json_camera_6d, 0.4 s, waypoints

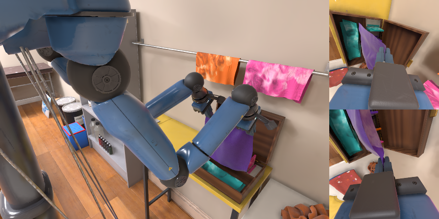R 341 85 750, 42 57 71, 60 -76 25, 6. L 206 21 881, 42 56 71, 60 -76 25, 6. Base. Camera 693, 1 -90 -44
{"right": {"position": [0.341, 0.085, 0.750], "rotation": [-0.683, -0.321, 0.656, 0.601, -0.758, 0.254], "gripper": 0.006}, "left": {"position": [0.206, 0.021, 0.881], "rotation": [-0.680, -0.322, 0.659, 0.600, -0.760, 0.248], "gripper": 0.006}, "base": [0.000, 0.000, 0.000]}

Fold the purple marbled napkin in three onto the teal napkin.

{"right": {"position": [0.341, 0.085, 0.750], "rotation": [-0.683, -0.321, 0.656, 0.601, -0.758, 0.254], "gripper": 0.007}, "left": {"position": [0.206, 0.020, 0.881], "rotation": [-0.680, -0.322, 0.659, 0.600, -0.760, 0.249], "gripper": 0.000}, "base": [0.000, 0.000, 0.000]}
